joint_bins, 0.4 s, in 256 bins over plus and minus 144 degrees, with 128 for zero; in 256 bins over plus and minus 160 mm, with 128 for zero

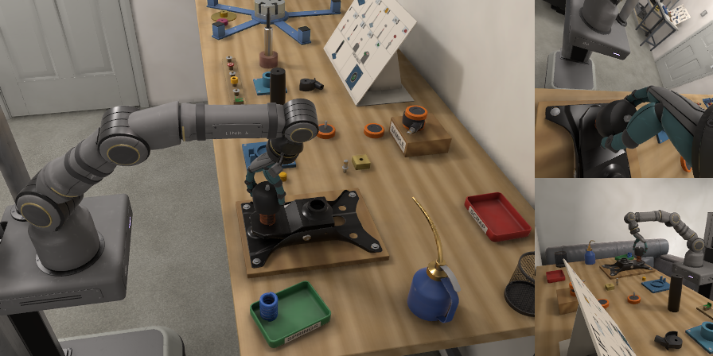R joints 21 42 22 54 3 105 -134, 507 -45 125, 14 -15 -98, -66 72 -21, 62, tips 15 2 104, 20 77 105, 5 77 105. Torso joints 456. Base. Camera 392 -816 817, 11 76 -64, 99 -15 -1

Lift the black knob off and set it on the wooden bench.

131 120 124 140 138 113 154 239 128 123 128 128 133 128 128 134 128 128 128 128 128
